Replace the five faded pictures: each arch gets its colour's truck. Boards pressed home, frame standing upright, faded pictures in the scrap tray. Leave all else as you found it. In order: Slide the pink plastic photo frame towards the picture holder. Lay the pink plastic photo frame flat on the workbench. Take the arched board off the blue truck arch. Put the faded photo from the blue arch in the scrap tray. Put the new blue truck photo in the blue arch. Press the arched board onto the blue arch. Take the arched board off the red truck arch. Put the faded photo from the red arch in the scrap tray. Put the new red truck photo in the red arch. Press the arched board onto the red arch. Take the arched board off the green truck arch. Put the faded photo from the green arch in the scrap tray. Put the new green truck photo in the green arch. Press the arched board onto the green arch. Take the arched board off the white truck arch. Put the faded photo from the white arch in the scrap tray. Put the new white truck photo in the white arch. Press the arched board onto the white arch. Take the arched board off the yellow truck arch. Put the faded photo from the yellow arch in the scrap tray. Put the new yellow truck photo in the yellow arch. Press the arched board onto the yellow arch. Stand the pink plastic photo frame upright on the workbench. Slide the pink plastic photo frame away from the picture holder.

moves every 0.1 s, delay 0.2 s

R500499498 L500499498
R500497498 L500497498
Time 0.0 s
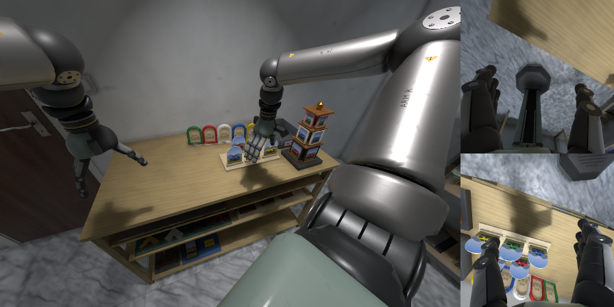C539 R533597379500600500426500432126t500425645i523574647m500574647r477574647e584504325 L418578324500600500574500567126t500576645i523426647m500426647r477426647e417500247 E458538

R500492499e498493502 L500493498e502495502
R500485499e498486502 L500486498e501487502
R500479498e498481502 L500479498e501482502
R500474498e498478500 L500474498e503479502
R500473498e497477500 L500474498e504479502
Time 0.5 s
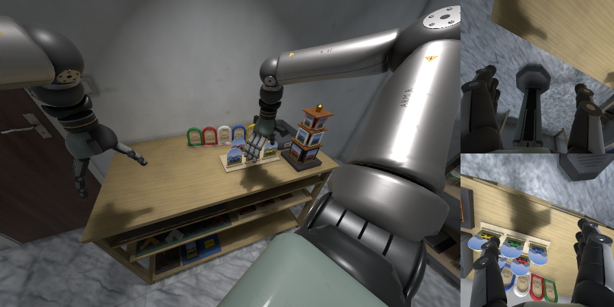C539 R533597379500600500426500432126t500425645i523574647m500574647r477574647e584505325 L418578324500600500574500567126t500576645i523426647m500426647r477426647e418501247 E458538

R500477498e498479501 L500478498e503481503
R500479498e498480502 L500479499e502481503
R500478499e498479502 L500478499e502480503
R500478499e498478502 L500478498e501480502
R500476498e498478501 L500477497e501479502
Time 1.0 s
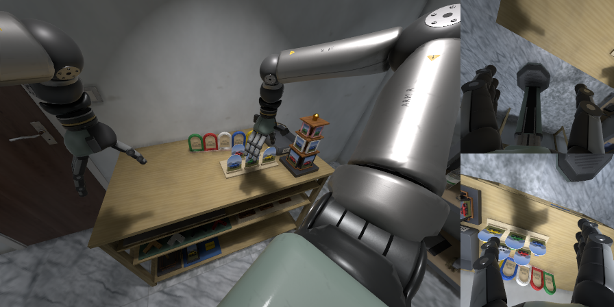C539 R533595379500600500426500432126t500425645i523574647m500574647r477574647e584505325 L418576324500600500574500567126t500576645i523426647m500426647r477426647e418500247 E458538

R500478497e498479501 L500479497e501480502
R500479498e498480502 L500480498e502481503
R500478499e498479502 L500478499e502481503
R500478499e498479502 L500478499e502481503
R500481498e498480502 L500482498e500482502
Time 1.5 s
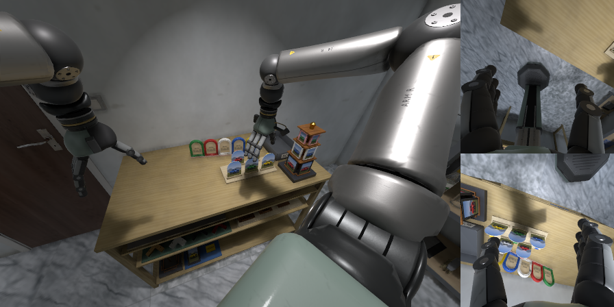C539 R533595379500600500426500432126t500425645i523574647m500574647r477574647e583505325 L418576324500600500574500567126t500576645i523426647m500426647r477426647e418500247 E458538

R500487498e499485503 L500488497e498486502
R500493498e499492503 Le499493503
L500498498
hold
hold
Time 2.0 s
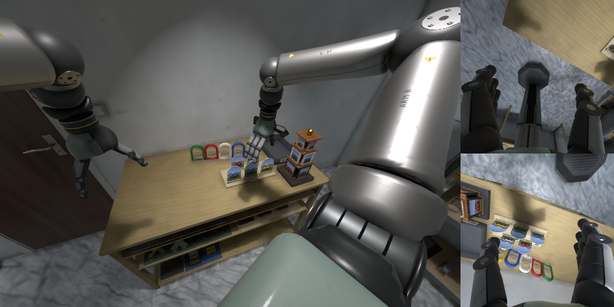C539 R533597379500600500427500432126t500425645i523574647m500574647r477574647e584505326 L418578324500600500574500567126t500576645i523426647m500426647r477426647e417500247 E458538

hold
hold
Li500496498r500496498
Li500487494r500487494
Li500480490r500480490
Li500477485r500477485
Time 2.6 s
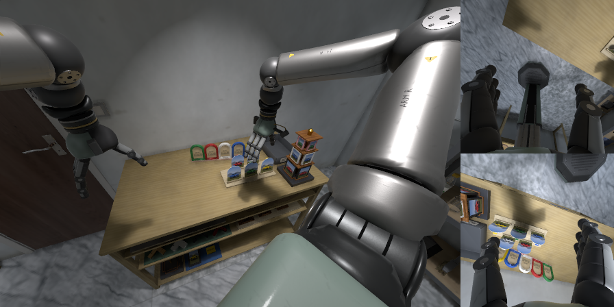C539 R533597379500600500426500432126t500425645i523574647m500574647r477574647e584504325 L418578324500600500574500567126t500576645i523426646m500426647r477426646e417500247 E458538

Li500483487r500483487
hold
Li500493493r500493493
Li500493494r500493494
hold
R501499498 Li500496496r500496496
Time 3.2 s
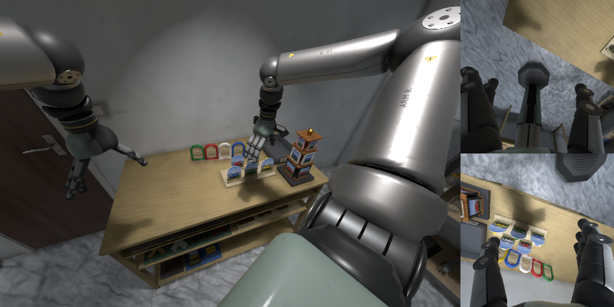C539 R533597379500600500426500432126t500425645i523574647m500574647r477574647e584504325 L418578324500600500574500567126t500576645i523402633m500426647r477402633e417500247 E458538

R502500498500500501500 Li500499499r500499499
R504501499500501502500
R506502500500501502500
R507504500499502503500
R508507499499502504500
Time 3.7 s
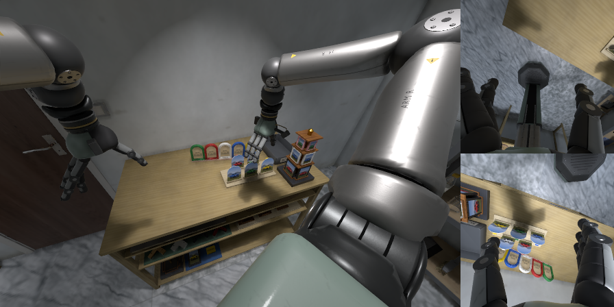C539 R534598379498600500426499433126t500425645i523574647m500574647r477574647e585505325 L418578324500600500574500567126t500576645i523397629m500426647r477397629e418500247 E458538

R509509499499502505500
R510511499499502506500
R509514498498502507500
R506517497498501508500
R504520496497501508500e517527501
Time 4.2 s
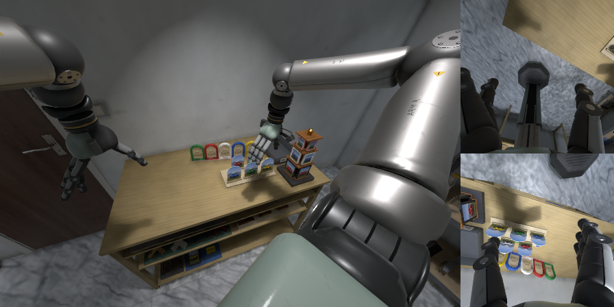C539 R539602380490599498424491436126t500425645i523574647m500574647r477574647e593512324 L418578324500600500574500567126t500576645i523397629m500426647r477397629e417500247 E458538

R501522496497500509500e515531503
R496525495497499510500e514534504
R490527493497499509500e511535506
R485529491497497509500e507538508
R478530489496496510500e505540509
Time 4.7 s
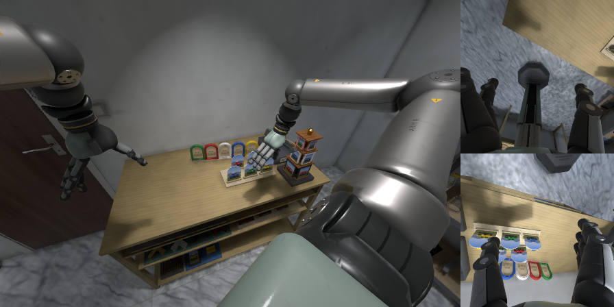C539 R539614379473596493427475437126t500425645i523574647m500574647r477574647e602527324 L418578324500600500574500567126t500576645i523397629m500426647r477397629e417500247 E458538

R471530488496494511500e499542512
R465528488497492510500e495541515
R460527486498491510500e489540516
R453525484498490510500e484538517
R450520482499488509500e479535519
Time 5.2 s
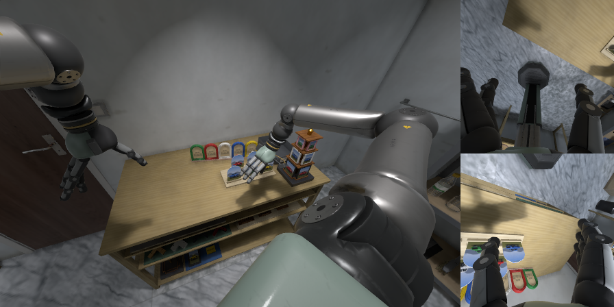C539 R526630374457589483439458433126t500425645i523574647m500574647r477574647e603547329 L418578324500600500574500567126t500576645i523397629m500426647r477397629e417500247 E458538

R447517481500487508500e474530520
R444514480501485507500e467525523
R445509480502484506500e464519522
R445506479504483506500e462513521
R447504479505483505500e459507521
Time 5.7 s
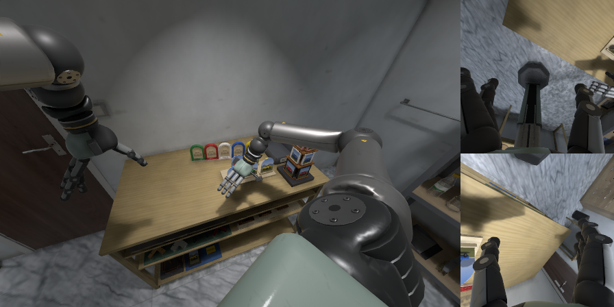C539 R498642364449581470464448423126t500425645i523574647m500574647r477574647e591565339 L418578324500600500574500567126t500576645i523397629m500426647r477397629e417500247 E458538

R451501480506483503500e456501521
R457499483508483501500e457494518
R464498486509483500500e457491516
R472497491510484498500e459486513
R481497496512486495500e462481510
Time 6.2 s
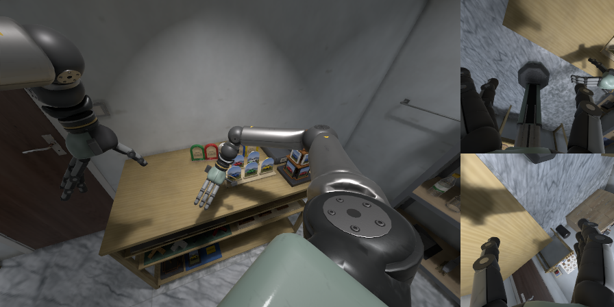C539 R470644354455580462495455411126t500425645i523574647m500574647r477574647e569567350 L418578324500600500574500567126t500576645i523397629m500426647r477397629e418500247 E458538

R487497502513488494500e466478507
R492496506513489493500e467475507
R496494510513489492500e468475504
R498491513513490493500e472475501
R500490516513491493500e473475499
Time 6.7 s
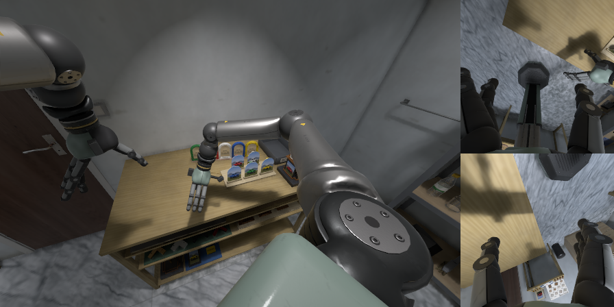C539 R461644354472591470516474405126t500425645i523574647m500574647r477574647e550556356 L418578324500600500574500567126t500576645i523397629m500426647r477397629e418500247 E458538

R501488517513493493500e476476498
R501487517512494493500e478477497
R503487516511494494500e481478496
R503486516510495494500e484481496
R503487514509496495500e486485496
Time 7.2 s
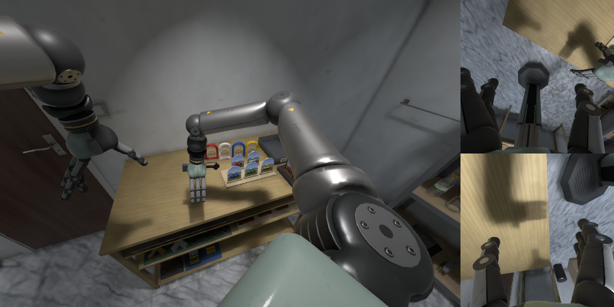C539 R461639363488599489529494405126t500425645i523574647m500574647r477574647e538543355 L418578324500600500574500567126t500576645i523397629m500426647r477397629e418500247 E458538

R503489512508497496500e488487496
R503491509506498497500e490488496
R502492506504499498500e491491497
R501494504e494497499
R501497501501500499500
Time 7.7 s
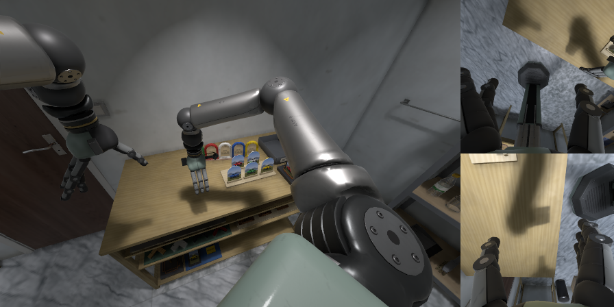C539 R463633372496600504536505407126t500425645i523574647m500574647r477574647e533533353 L419578324500600500574500567126t500576645i523397629m500426647r477397629e418500247 E458538

hold
hold
hold
hold
R500499497
R500498496
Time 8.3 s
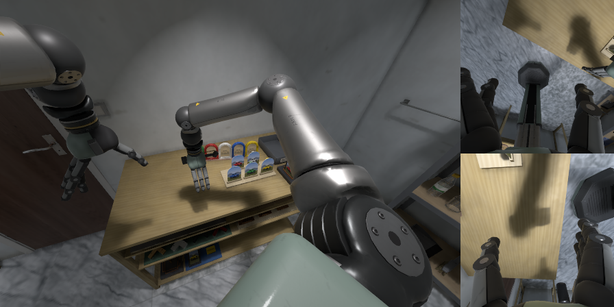C539 R463632373498600506537507407126t500425645i523574647m500574647r477574647e532533353 L419578324500600500574500567126t500576645i523397629m500426647r477397629e418500247 E458538

hold
hold
hold
R488499499t500503500i500497500m500497500r500497500 L494508488501499500500t500497500m500504500e487501491
R474499500t500507500i500493500m500493500r500493500 L486518476502498499500t500493500m500507500e470502480
R461498501t500510500i500490500m500490500r500490500 L478527464504497498500t500490500m500510500
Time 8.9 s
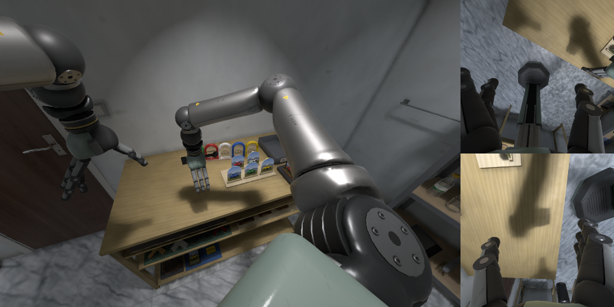C539 R463632373498600506537507407126t500425645i523574647m500574647r477574647e532532353 L418578324500600500574500567126t500576645i523397629m500426647r477397629e418500247 E458538

R453498502501499500500t500511500i500490500m500490500r500490500 L473532458505495498500t500489500m500510500
R452499501t500509499i500490499m500490499r500490499 L473534457506494498500t500490500m500505500
R454498502t500507500i500489500m500489500r500489500 L476534458506495498500t500494502i500502502m500513502r500502502
R454498503t500506500i500489500m500489500r500489500 L477534457506495498500t500505500i500500499m500500499r500500499
R456499503t500506500i500489500m500489500r500489500 L477533458506494498500t500503499m500502499
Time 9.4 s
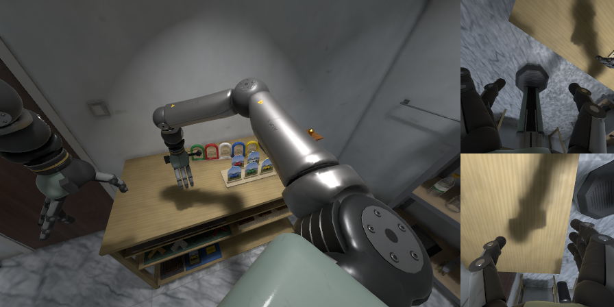C539 R443632374498600506537506407106t500437645i523561647m500561647r477561647e512534349 L408593307502600507569493572107t500563646i523398629m500438647r477398629e395504229 E458538

R462499502t500507500i500489500m500489500r500489500 L475535457506494498500t500499499
R470498501t500508500i500489500m500489500r500489500 L475535457506495497500t500496499i500498498r500498498e476526451
R484498501t500508499i500488500m500488500r500488500 L475534457505495497500t500493500m500511501
R497499500501500501500t500509499i500488500m500488500r500488500 L476533458505494498500t500481501i500499499m500529500r500499499
Rt500510500i500490500m500490500r500490500 L478534458506494498500t500499499i500496497m500499500r500496497e485546445
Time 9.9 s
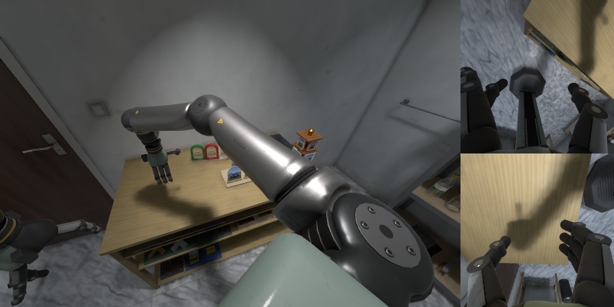C539 R421631376498600506537506407082t500445646i523545647m500545647r477545647e487541336 L395612284506598519561481577103t500563646i523401632m500442646r477401632e376517201 E458538

Rt500510500i500495500m500495500r500495500 L478535458506494498500t500502499e490551441
Rt500510500i500496500m500496500r500496500 L475535457505495498500e499547444
Rt500510500i500498500m500498500r500498500 L476534459505495499500i500496496m500492499r500496496e506539448
Rt500501500 L480528466i500497497r500497497
Rt500508499i500494499m500494499r500494499 L486521473501499500500
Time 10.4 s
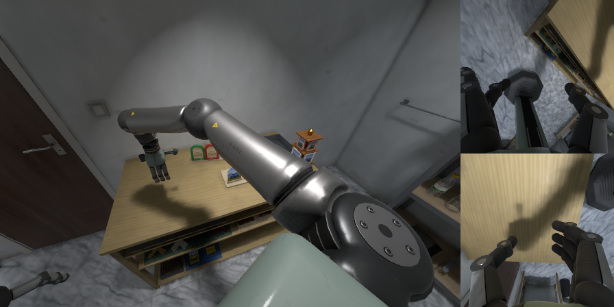C539 R419631377497600507537507408057t500458645i523533647m500533647r477533647e485542335 L381631262507595530551470581096t500558645i523400631m500445647r477400631e371540170 E458538

Rt500501500i500499500m500499500r500499500 L494510487i500498498r500498498
Rt500505500 L499503496
Rt500506499i500499500m500499500r500499500
Rt500503500i500502500m500502500r500502500 L501499500
Rt500502500
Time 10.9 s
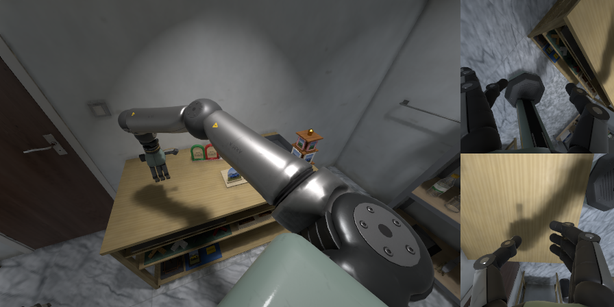C539 R420632377497600507537507408048t500464645i523529647m500529647r477529647e485542335 L375641251507594533549468581099t500559645i523400632m500442647r477400632e374549157 E458538

hold
R503499499i500501500m500501500r500501500 L502498500
R504499500 L503497500
R504499500
hold
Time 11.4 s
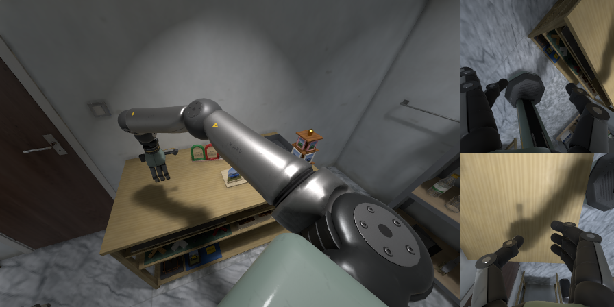C539 R420632377497600507537507408046t500467645i523531647m500531647r477531647e486542335 L375641251507594533549468581099t500559645i523401632m500442647r477401632e374549157 E458538

hold
hold
B502498499
B506492495
B512483490
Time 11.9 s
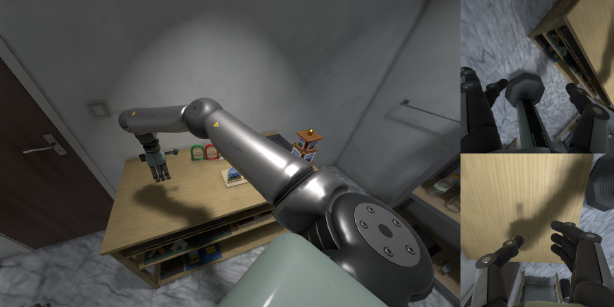C539 R420631377497600507537507408046t500467645i523531647m500531647r477531647e486542336 L375641251507594533549468581099t500559645i523401632m500442647r477401632e374549157 E458538

B519473485
B526465480
B531458476
B533453474
B535450472
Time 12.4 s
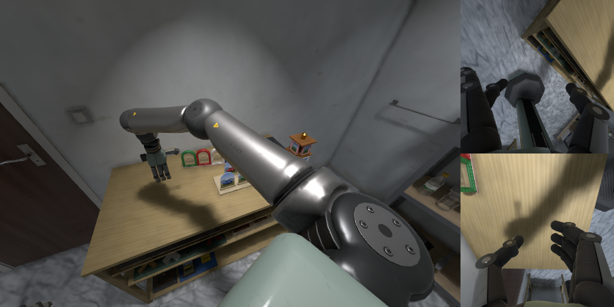C539 R420632378497600507537507408046t500467645i523531647m500531647r477531647e484542334 L375641252507594533549468581099t500559645i523401632m500442647r477401632e374549155 E458538

B537447470
B538446469
B538447470
B536450471
B532455473
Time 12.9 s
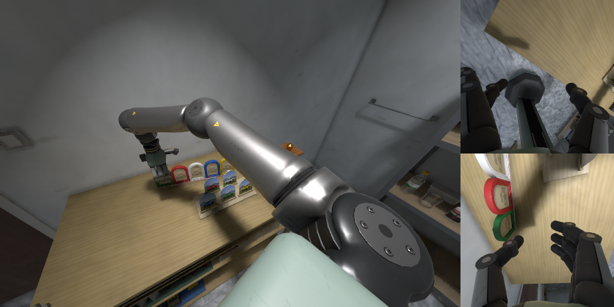C539 R420631377497600507537507408046t500467645i523531647m500531647r477531647e484542332 L375641251507594533549468581099t500559645i523401632m500442647r477401632e374549152 E458538

B528461477
B524467481
B518475486
B511485491
B505494496
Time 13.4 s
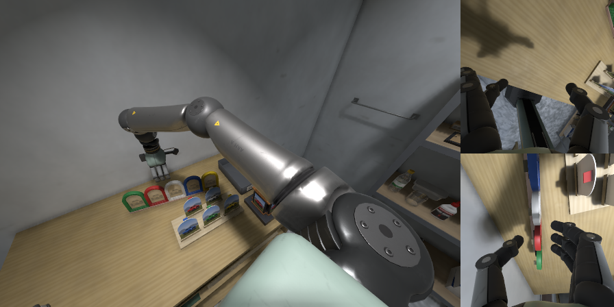C539 R420631376497600507537507408046t500467645i523531647m500531647r477531647e485541333 L375641250507594533549468581099t500559645i523401632m500442647r477401632e374549153 E458538

hold
hold
hold
hold
hold
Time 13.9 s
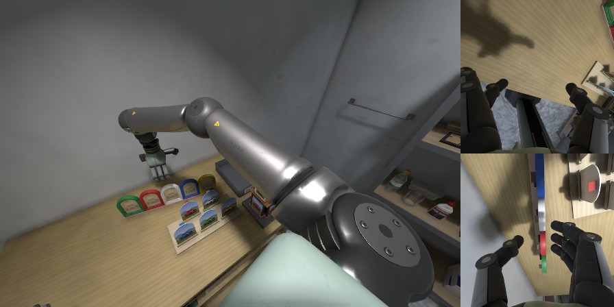C539 R420631377497600507537507408046t500467645i523531647m500531647r477531647e487541337 L375641251507594533549468581099t500559645i523401632m500442647r477401632e374549157 E458538

hold
hold
hold
E501500
E515503
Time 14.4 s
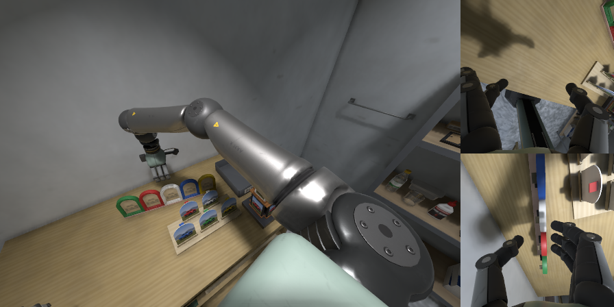C539 R420632377497600507537507408046t500467645i523531647m500531647r477531647e486542335 L375641251507594533549468581099t500559645i523401632m500442647r477401632e374549156 E458538

E542509
E577517
E607523
E627528
E633529
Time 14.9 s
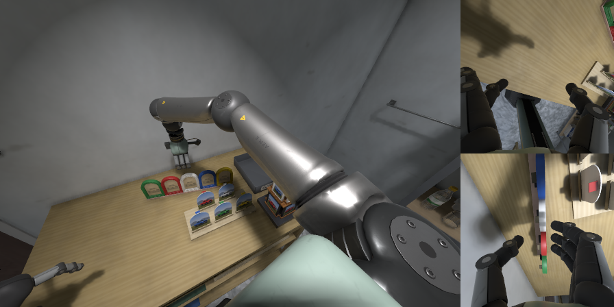C541 R452631391499600507518507402046t500467645i523531647m500531647r477531647e508541337 L382640276514594531564468569099t500559645i523401632m500442647r477401632e362548184 E470541

E625527
E601522
E566514
hold
hold
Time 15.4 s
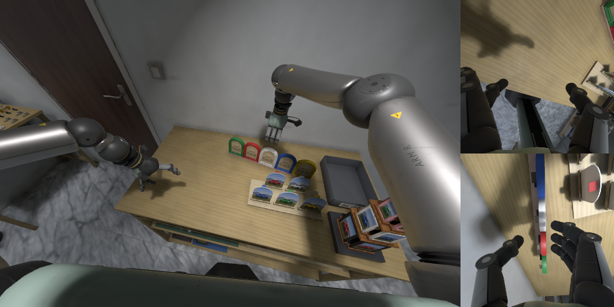C550 R560627388503600506455507411046t500467645i523531647m500531647r477531647e572538311 L435637339530594517593468517099t500559645i523401632m500442647r477401632e364545278 E507549

hold
hold
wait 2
R501514497i500499500m500499500r500499500
R501528496t500501500
R501533496
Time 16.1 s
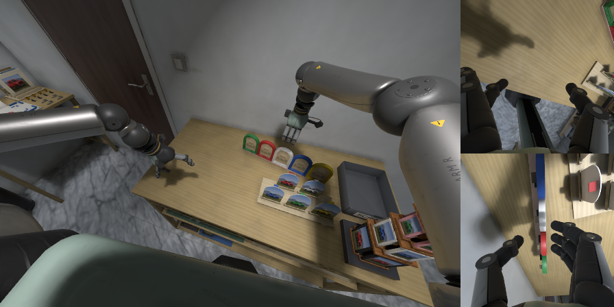C551 R572627383504600506448507415046t500467645i523531647m500531647r477531647e579537305 L444637344531594514594468509099t500559645i523401632m500442647r477401632e368544288 E511550

R501531497
R500528496
R500526495
R500524496
R500522497
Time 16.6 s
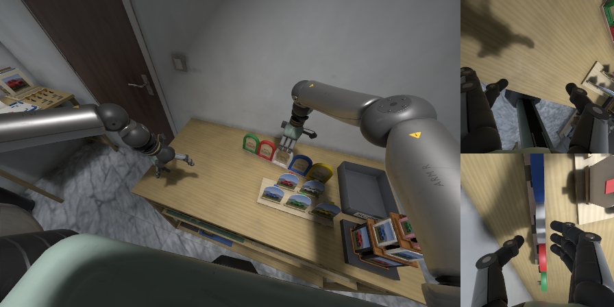C551 R572643382504600506448507415044t500468645i523530647m500530647r477530647e579547306 L444637344531594514594468509099t500559645i523401632m500442647r477401632e368544288 E511550

R500519498 L501499499
R500516498
R501513497
R501508498
R501504498
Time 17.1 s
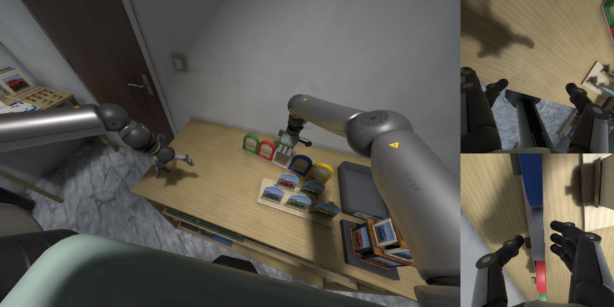C551 R572655382504600506448507415044t500468645i523530647m500530647r477530647e576555307 L444637344531594514594468509099t500559645i523401632m500442647r477401632e368544288 E511550

hold
hold
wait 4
R502499497
hold
hold
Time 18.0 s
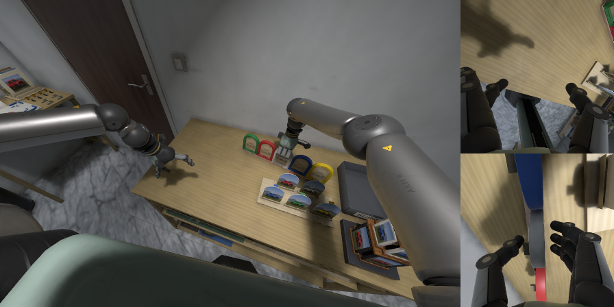C551 R572658382504600506448507415044t500468645i523530647m500530647r477530647e576557307 L444637344531594514594468509099t500559645i523401632m500442647r477401632e368544289 E511550

hold
Rt500503500i500496500m500496500r500496500
Rt500505500i500495500m500495500r500495500
Ri500495500m500495500r500495500
Rt500505500i500495500m500495500r500495500
Rt500505500i500495500m500495500r500495500
Rt500505500i500495500m500495500r500495500
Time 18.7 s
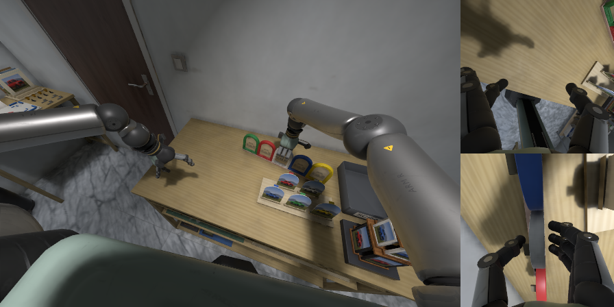C551 R573658382504600506448507415037t500471645i523526647m500526647r477526647e576557307 L444637344531594514594468509099t500559645i523401632m500442647r477401632e368544289 E511550

Rt500505500i500495500m500495500r500495500
Rt500505500i500495500m500495500r500495500
Rt500505500i500495500m500495500r500495500
Rt500505500i500495500m500495500r500495500
Rt500505500i500495500m500495500r500495500
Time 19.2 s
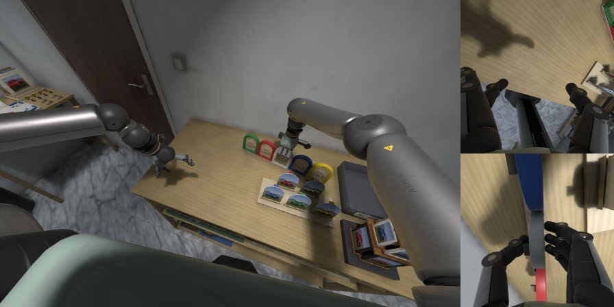C551 R573658382504600506448507415024t500478645i523519647m500519647r477519647e576557307 L444637344531594514594468509099t500559645i523401632m500442647r477401632e368544289 E511550

Rt500505500i500495500m500495500r500495500
Rt500502500i500495500m500495500r500495500
Rt500499500i500495500m500495500r500495500
Ri500499500m500495500r500495500
Rt500509497i500496498m500496498r500497498
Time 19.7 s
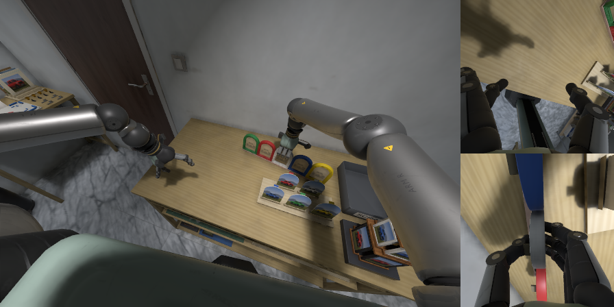C551 R573658382504600506448507415012t500483645i523513647m500513647r477513647e576557307 L444637344531594514594468509099t500559645i523401632m500442647r477401632e368544288 E511550

Rt500521491i500492496m500492496r500492496
R501499499t500532483i500485493m500487493r500487493
Rt500529482i500483492m500484492r500484492
Rt500525485i500482492m500483492r500483492
Rm500482492
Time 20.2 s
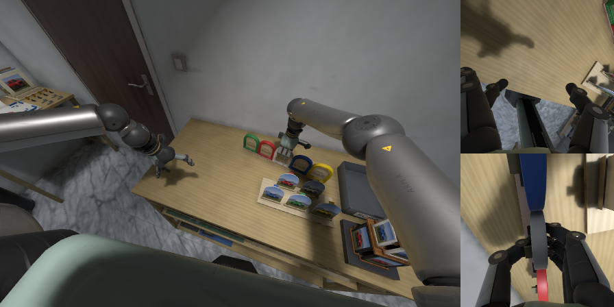C551 R573658382504600506448507415001t500491642i523510646m500510646r477509646e575557307 L444637344531594514594468509099t500559645i523401632m500442647r477401632e368544288 E511550

R500497498t500524486
R500496498500500500500r500483492
R500494498
R500490498
R500485498
R501483497
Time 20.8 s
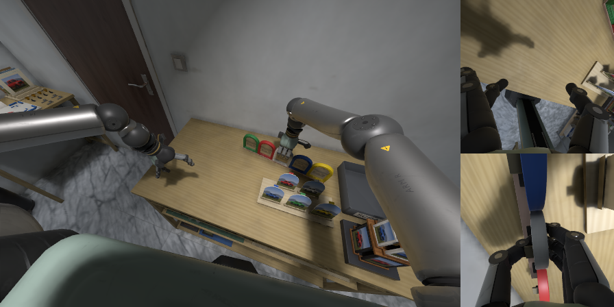C551 R572657381504600505448506415001t500490642i523509646m500509646r477509646e575557307 L444637344531594514594468509099t500559645i523401632m500442647r477401632e368544288 E511550

R501480497
R501483497
R501490498
hold
hold
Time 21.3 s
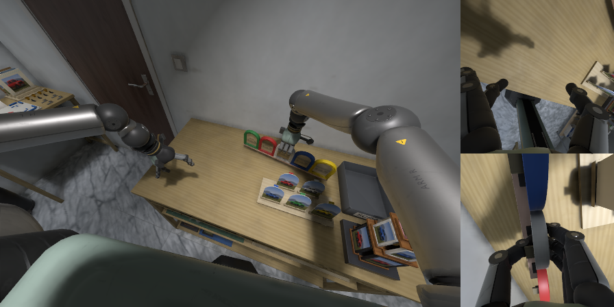C551 R572650382504600506448507415001t500490642i523509646m500509646r477509646e577552306 L444637344531594514594468509099t500559645i523401632m500442647r477401632e368544288 E511550

hold
R500496497
hold
hold
hold
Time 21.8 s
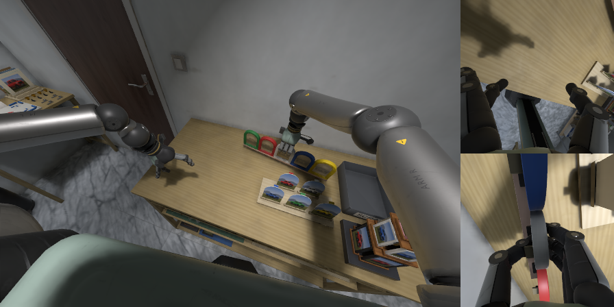C551 R572650381504600505448507415001t500490642i523509646m500509646r477509646e577551306 L444637344531594514594468509099t500559645i523401632m500442647r477401632e368544288 E511550

R501484498
R501470498
R501456498
R500450496499499501500t500524487i500482491m500482491
R500445495499498501500
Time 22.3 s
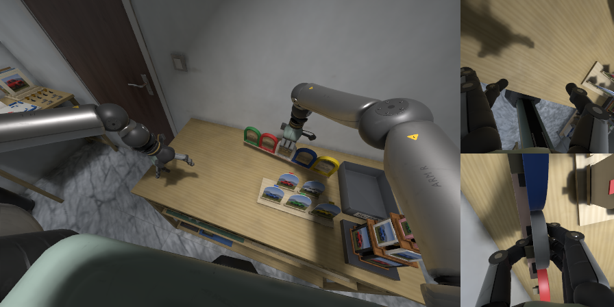C551 R572642382504600506448507415001t500490642i523509646m500509646r477509646e579547306 L444637344531594514594468509099t500559645i523401632m500442647r477401632e368544288 E511550

R497446493499498501500
R492452484498498500500
R487460474498498500500e511469489
R481472465499498501500e519468485
R477483458499498501500e521476485
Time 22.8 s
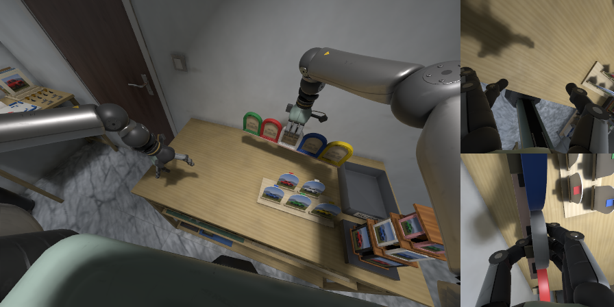C551 R569616377503600503451504413001t500490643i523508646m500509646r477509646e581531303 L444637344531594514594468509099t500559645i523401632m500442647r477401632e368544288 E511550

R474493454498498501500e518484487
R474497455498498501500e512485489
R474499457498498501500e509488491
R473499456498498501500e508493493
R473499455498497501500e507497495
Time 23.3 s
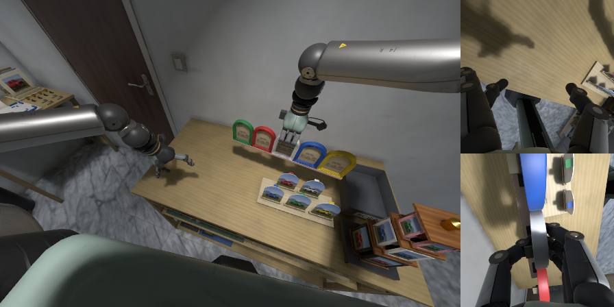C551 R556611356501600501454501411001t500490643i523508646m500508646r477509646e593518295 L444637344531594514594468509099t500559645i523401632m500442647r477401632e368544288 E511550

R474499456e505498496
R474499456499498501500e502498498
R474499456498498501500e501499499
R473500456498497501500e497501502
R474504457498497501500e495503504
